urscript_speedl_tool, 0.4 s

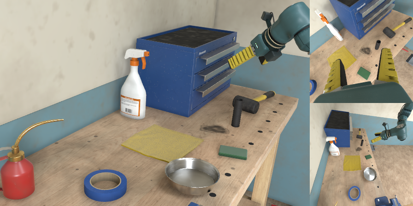R 298 272 1082, -30 69 66, 89 -5 45, 92. Base. Camera 1386, 2 36 93, 100 -6 0

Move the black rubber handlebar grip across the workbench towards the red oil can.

speedl(in_tool([0.072, 0.180, 0.108, 0.12, -0.16, -0.06]), a=5)
rq_move(0)
set_base([0.000, 0.000, 0.000])
